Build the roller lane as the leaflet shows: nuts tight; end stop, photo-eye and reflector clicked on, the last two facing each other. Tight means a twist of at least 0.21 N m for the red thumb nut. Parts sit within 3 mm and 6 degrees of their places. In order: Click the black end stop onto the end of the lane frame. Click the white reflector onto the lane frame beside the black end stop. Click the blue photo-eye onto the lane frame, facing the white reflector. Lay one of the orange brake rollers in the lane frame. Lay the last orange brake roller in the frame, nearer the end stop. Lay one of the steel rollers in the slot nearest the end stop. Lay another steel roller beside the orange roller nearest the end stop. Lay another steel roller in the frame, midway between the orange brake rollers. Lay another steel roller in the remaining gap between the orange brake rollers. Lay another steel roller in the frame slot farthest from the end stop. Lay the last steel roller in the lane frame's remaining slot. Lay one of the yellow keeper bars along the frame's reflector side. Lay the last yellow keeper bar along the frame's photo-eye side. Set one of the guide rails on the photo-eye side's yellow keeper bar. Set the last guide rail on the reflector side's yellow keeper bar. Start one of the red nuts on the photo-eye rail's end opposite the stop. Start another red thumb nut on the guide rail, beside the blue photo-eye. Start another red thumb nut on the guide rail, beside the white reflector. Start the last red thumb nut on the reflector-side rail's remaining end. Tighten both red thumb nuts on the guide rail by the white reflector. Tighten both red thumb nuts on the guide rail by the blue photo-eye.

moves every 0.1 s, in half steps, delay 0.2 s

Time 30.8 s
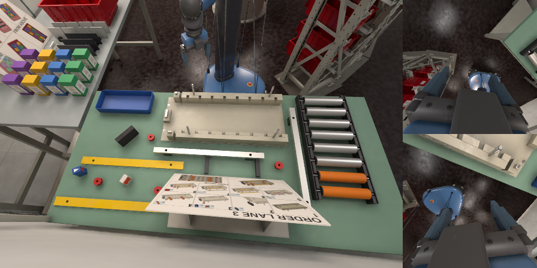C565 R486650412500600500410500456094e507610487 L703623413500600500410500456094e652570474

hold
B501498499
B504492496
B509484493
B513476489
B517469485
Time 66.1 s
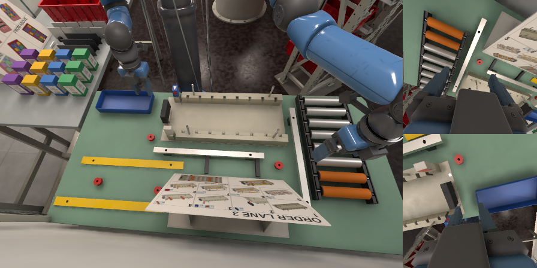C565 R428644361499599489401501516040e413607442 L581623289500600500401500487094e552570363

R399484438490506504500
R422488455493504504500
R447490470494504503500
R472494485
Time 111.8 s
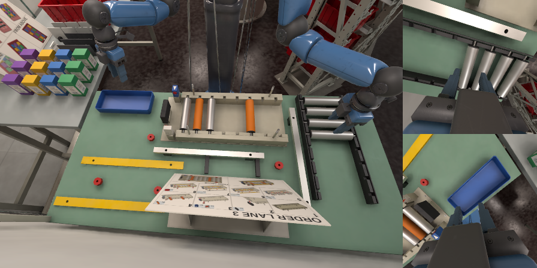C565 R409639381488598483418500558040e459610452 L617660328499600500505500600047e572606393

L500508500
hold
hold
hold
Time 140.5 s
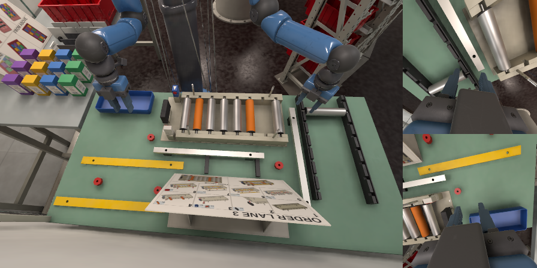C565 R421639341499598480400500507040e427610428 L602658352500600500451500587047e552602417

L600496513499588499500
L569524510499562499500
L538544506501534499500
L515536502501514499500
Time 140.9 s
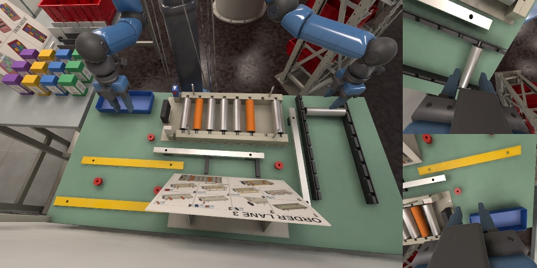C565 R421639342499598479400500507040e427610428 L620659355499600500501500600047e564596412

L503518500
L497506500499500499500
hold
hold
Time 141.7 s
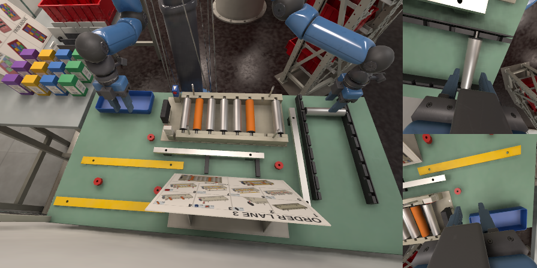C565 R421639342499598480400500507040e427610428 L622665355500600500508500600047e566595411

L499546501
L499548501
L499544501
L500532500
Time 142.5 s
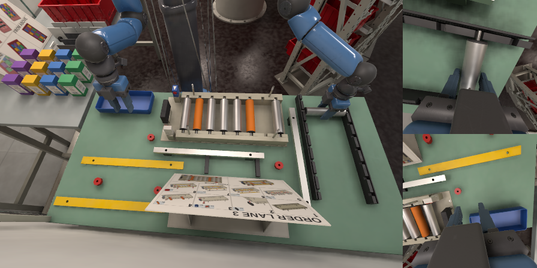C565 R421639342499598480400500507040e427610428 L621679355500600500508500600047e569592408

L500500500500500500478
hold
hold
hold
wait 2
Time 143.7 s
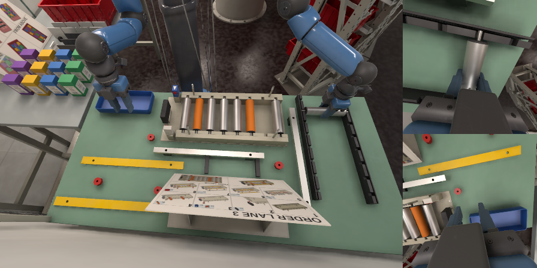C565 R421639341499598480400500507040e427610428 L621675355500600500508500600035e566594411

L411436493500440500500
L381470490501420501500
L369480488501412501500
L369472488501412501500
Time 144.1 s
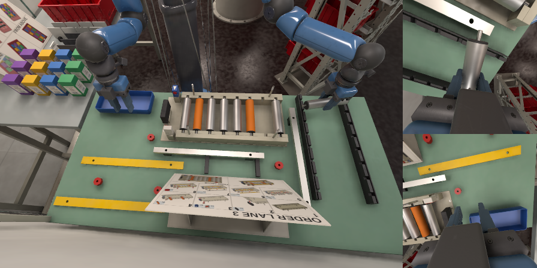C565 R421639342499598480400500507040e427610428 L607660354501600500472500596035e554602417

L372460491500412503500
L374450491499412501500
L376446490500414500500
L381458490501420501500
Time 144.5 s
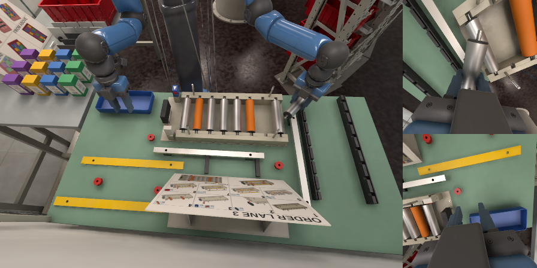C565 R421639341499598480400500507040e427610428 L578653351501600500418501557035e541606423

L417520493500444503500
L456584494500470503500
L483598499
L496580501500496500500
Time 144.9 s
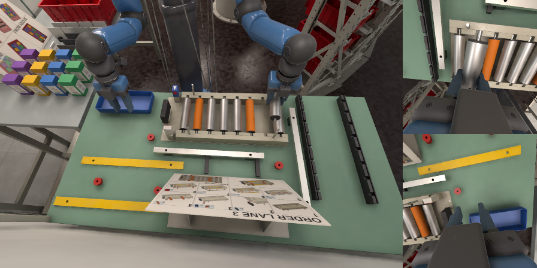C565 R420639342499598480400500507040e427610428 L557652349501600500401500511035e536607426

L500550500
L499522499
L499506499
hold
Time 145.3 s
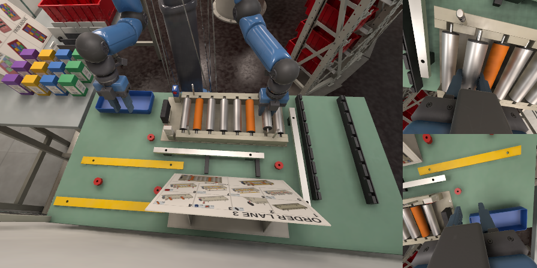C565 R421639341499598480400500507040e427610428 L556667349500600501400500508035e536608426

hold
hold
L500512500499500501500
L499524499
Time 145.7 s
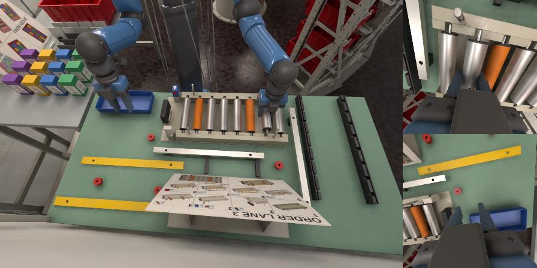C565 R421639342499598480400500507040e427610428 L556668349500600501400500508035e536608426

L499526499497502500500
L499522499
L499522501
L499518501
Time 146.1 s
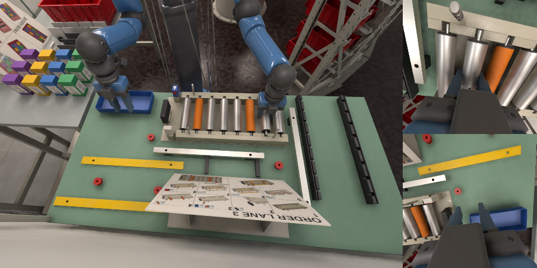C565 R421639342499598480400500507040e427610428 L556673349500600499400500508035e536608426

L499510501
L500502500
hold
hold
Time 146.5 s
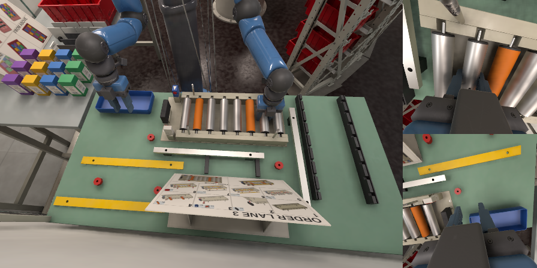C565 R421639342499598480400500507040e427610428 L556676349500600500400500508035e536608426

L500502500500500500514
L500500500500500500512
hold
hold
hold
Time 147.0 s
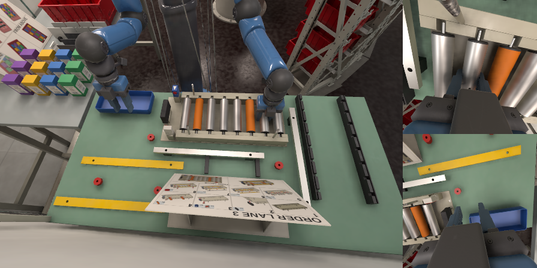C565 R421639342499598480400500507040e427610428 L556676349500600500400500508042e536608426

hold
hold
hold
R487504477498486504506 L500472500
R471510448497470508500 L503438500
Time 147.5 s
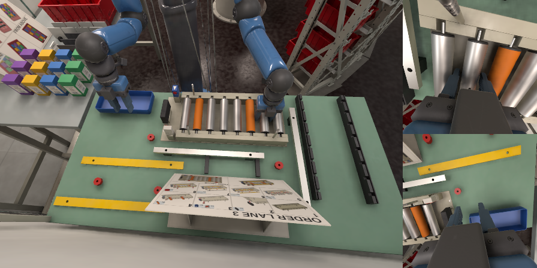C565 R421639342499598480400500507040e427610428 L556676349500600500400500508047e536608426

R455518419495454510500 L507406502497496497500
R441522396494440514500 L515384505493490496500
R435522386492434518500 L536378513483478491500
R433522382492432521500 L557378520474468486500
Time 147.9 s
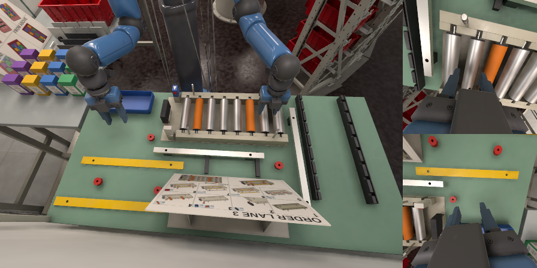C565 R412643325499597476404492474046e426610414 L557656349502600496400502505047e535608428

R435522383492430521500 L568380526468462483500
R435522386491432522500 L575382528462460483500
R436522390492436524500 L577384530459460486500
R443520398494442522500 L575384528458460490500
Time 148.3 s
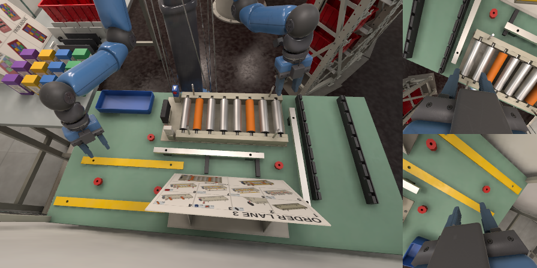C565 R397648298498595470432477430046e419606392 L571630354517595475404511476047e535609436

R456514421494456517500 L573388525458462493500
R471508448495470513500 L569396524461468493500
R485502475 L552420520469476496500
R497498494497496503500 L535446514479484498500
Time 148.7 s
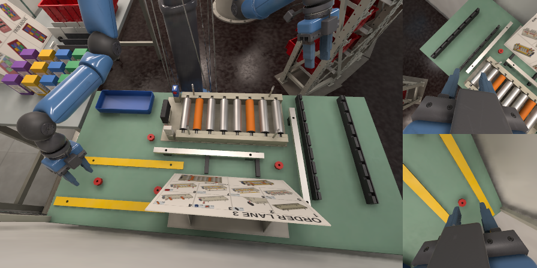C565 R387652280498594466464467413046e413599377 L587605360533582453415505448047e536610439

L521472508487492498500
hold
L500498500
hold
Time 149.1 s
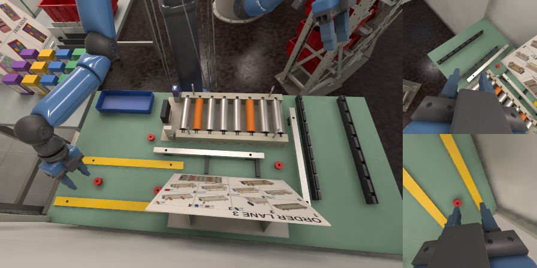C565 R387652280497593464466466412046e413599377 L592598363537576447419500442047e537610439

hold
hold
hold
R503500500
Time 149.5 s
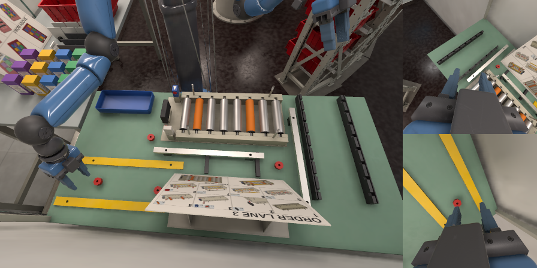C565 R387652279497593464466466412046e413599377 L592598362537577448419500442047e537610439

hold
hold
hold
R500498500
L500504500
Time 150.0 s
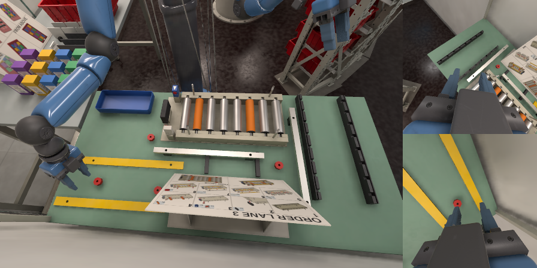C565 R387652279497593464466466412046e413599377 L592598362537577448419500442047e537610439

Re499508499 L500508500e500508500
R500498500e499514499 L499512501e500514497
Re499516499 L500514500e503518497
Re500518497 L500518500e501518499
Re500522497 L500522500e501522499
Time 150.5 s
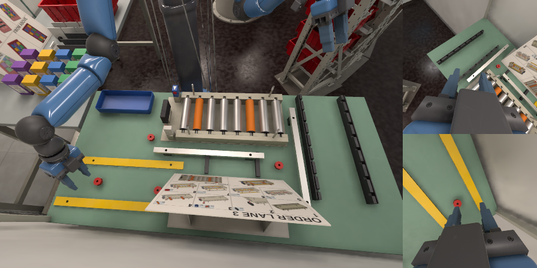C565 R387652279497593464466466413046e413602377 L592600362537577448419500442047e537612439

Re499524496 L500524500e501526499
Re499526496 L500528500e501530499
Re497530494 L500532500e500532500
Re497532494 L500534500e501536499
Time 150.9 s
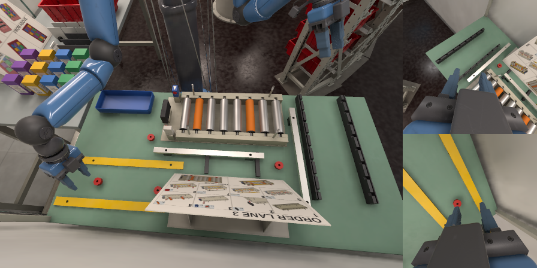C565 R387652279497593464466466412046e413607376 L592606362537577448419500442047e537618439

R500498500e497534491 L500536500e501538499
Re497534491 L500538503e501540499
Re496534490 L500538503e500540500
Re496534490 L500540500e500540500
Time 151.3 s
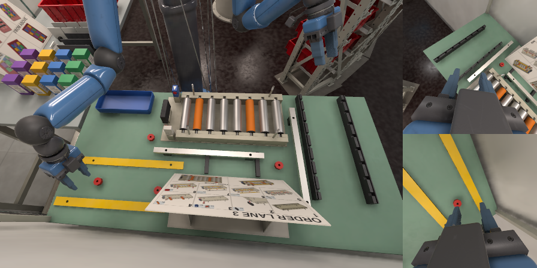C565 R387652279497593464466466412046e413615375 L592614362537577448419500442047e537627439

Re496534490 L500542500e499540501
Re495532488 L500544500e499540501
Re496532487 L500544500e499540501
Re496532487 L500544500e499540501
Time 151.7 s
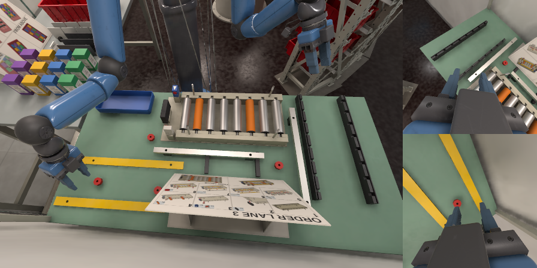C565 R387652279497593464466465413046e412623373 L592623362537577448419500442047e536636439

Re495530486 L500542500e499540501
Re495530486 L500542500e499540501
Re495530486 L499542501e499540501
Re495530486 L499540501e500540500
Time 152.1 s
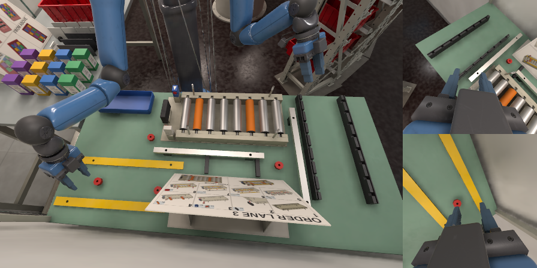C565 R387652279497593464466466412046e411630370 L592633362537577448419500442047e536645440

Re493528484 L500536500e503540497
Re493528484 L500534500e503540494
R500500500e495528483 L501532501e504540493
Re495524486 L501530501e504536493
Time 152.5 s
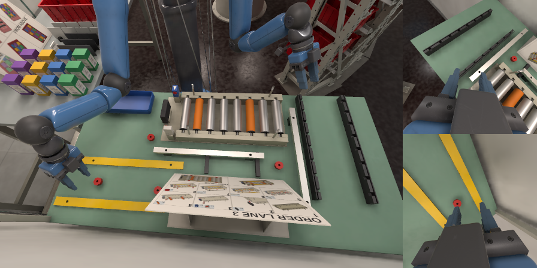C565 R387652279497593464466466412046e410637367 L592642362537577448419500442047e536654439

Re496520487 L500526500e502530496
Re496514490 L500522500e501524499
Re497512491 L500520500e500520500
R500502500e496510493 L500518500e500516500
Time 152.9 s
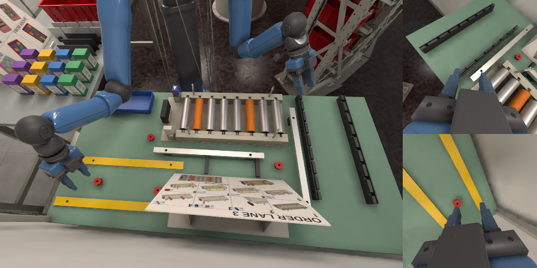C565 R388652279497593464466466413046e409642364 L592648362537577448419500442047e537661438

Re497508494 L500514500e500512500
L499508501e500508500
L499504501
hold
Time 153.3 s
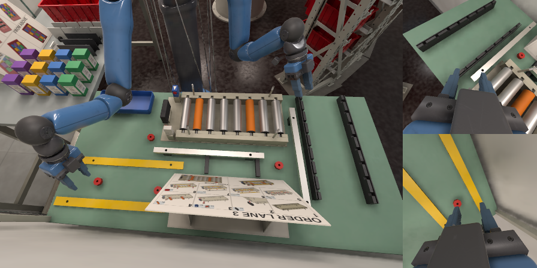C565 R388652279497593464466466412046e409643363 L592652362537577448419500442047e537664438

hold
R486510485513492502500
R474518469524484502500
R470516462528480501500
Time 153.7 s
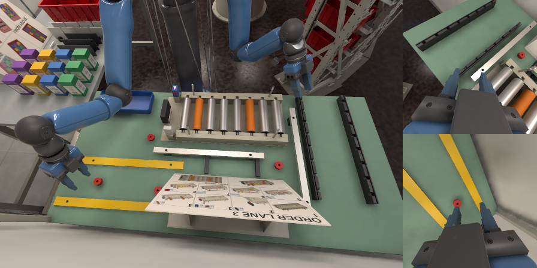C565 R386653278498595468468469410046e408642360 L592652363537576447419500442047e537664439

R469510461530478502500
R469504461530476502500
R473510465525478501500 L501500501
R480524472518484499500
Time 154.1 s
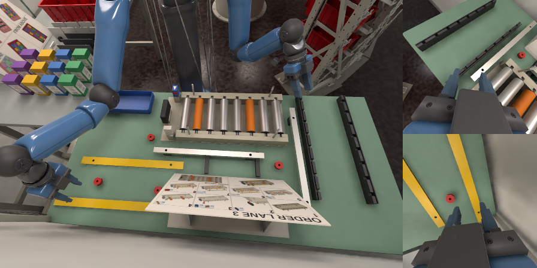C565 R380656269500600490485490402046e403625346 L591652362537577448419500442047e537664439

R488528484511490500500
R495518494
R499510499
hold
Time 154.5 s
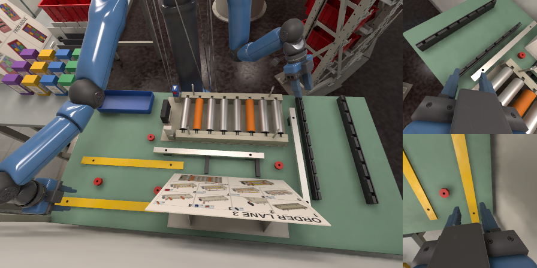C565 R377661265500600501493501400046e401613340 L592652362537577448419500442047e537664439

hold
R500500500
hold
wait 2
R527504500
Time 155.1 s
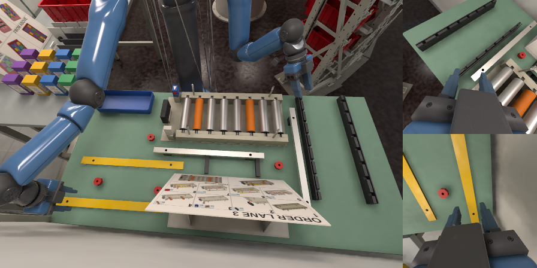C565 R377661265500600500493500400046e401614341 L592652362537577448419500442047e537664439

R557508496
R588508492
R605510490
R581532493
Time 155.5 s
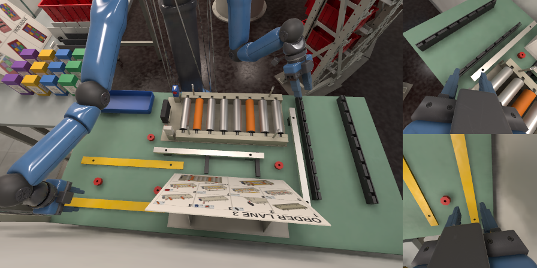C565 R388663264500600500493500400046e407618341 L591652362537576448419500442047e537664439

R541554497
R514564500
R501562501
R499556501
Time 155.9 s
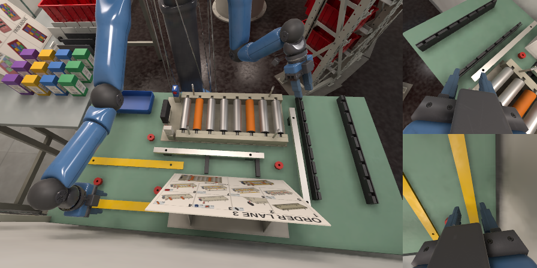C565 R400673264500600500493500400046e413622342 L592652362537577448419500442047e537664439

R500544500500498500500
R501522501
hold
R500500500
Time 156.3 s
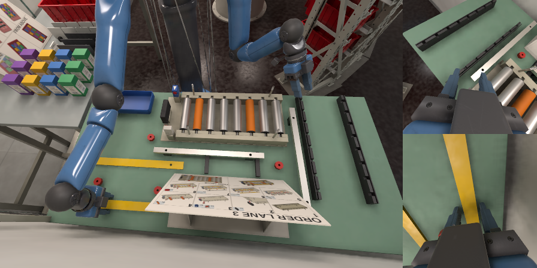C565 R400682264500600501494501400046e413622342 L592652362537577448419500442047e536664439

hold
hold
R500500500500500500475
hold
hold
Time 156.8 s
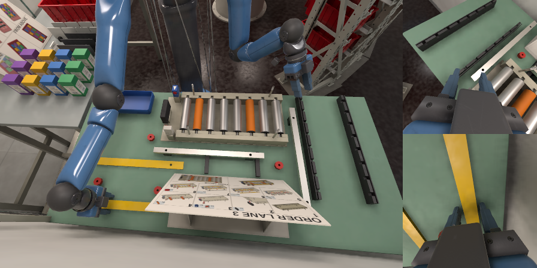C565 R400682264500600500494500400046e413623342 L592652362537577448419500442047e537664439

hold
hold
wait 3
R500474500
R499448501
